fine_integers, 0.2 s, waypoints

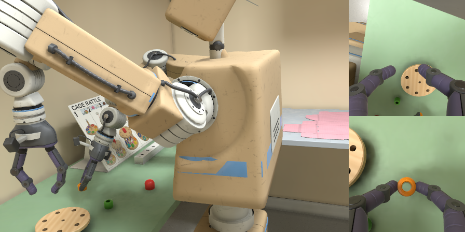R 472 55 56, 36 38 -85, 62 -78 -8, 22, tips 0 -20 145, 0 19 146. L 327 334 201, 0 0 -100, 94 35 0, 32, tips 0 25 146, 0 -24 146. Base. Camera -194 787 495, 40 -89 -24, -92 -39 -7
47170,5509,5615,-26559,-8975,-7038,2247,0,-2013,14538,0,1894,14594,32738,33368,20129,-17939,-25749,45,3216,0,2457,14633,0,-2419,14642,0,0,0

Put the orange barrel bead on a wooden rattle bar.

45025,824,6967,-27209,1035,-3247,764,0,-1282,14313,0,851,14198,32784,33326,20122,-17907,-25752,61,3224,0,2457,14638,0,-2384,14633,7,61,0
